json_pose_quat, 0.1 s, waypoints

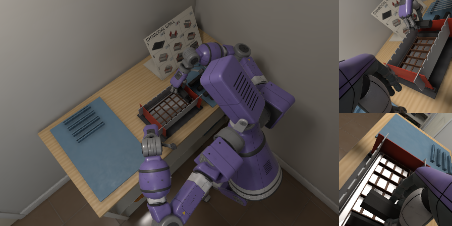R 465 -30 173, -3 -19 -98, 11 97 -19, 27, tips 15 27 124, 24 69 125, 7 69 125, -10 42 58. L 318 292 251, 0 0 -100, -82 57 0, 28, tips 15 -25 125, 23 -68 126, 6 -68 126, -10 -40 66. Base. Camera 18 505 1222, 32 -33 -89, -69 -72 1
{"right": {"position": [0.465, -0.030, 0.173], "rotation": [0.008, -0.057, -0.994, 0.098], "gripper": 0.027, "thumb": [0.015, 0.027, 0.124], "index": [0.024, 0.069, 0.125], "middle": [0.007, 0.069, 0.125], "ring": [-0.010, 0.042, 0.058]}, "left": {"position": [0.318, 0.292, 0.251], "rotation": [0.001, 0.463, -0.886, -0.002], "gripper": 0.028, "thumb": [0.015, -0.025, 0.125], "index": [0.023, -0.068, 0.126], "middle": [0.006, -0.068, 0.126], "ring": [-0.010, -0.040, 0.066]}, "base": [0.000, 0.000, 0.000]}

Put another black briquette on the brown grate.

{"right": {"position": [0.459, -0.016, 0.169], "rotation": [0.007, -0.013, -0.996, 0.089], "gripper": 0.012, "thumb": [0.016, 0.033, 0.122], "index": [0.024, 0.065, 0.125], "middle": [0.007, 0.066, 0.124], "ring": [-0.010, 0.041, 0.058]}, "left": {"position": [0.319, 0.292, 0.252], "rotation": [0.000, 0.462, -0.887, 0.001]}}
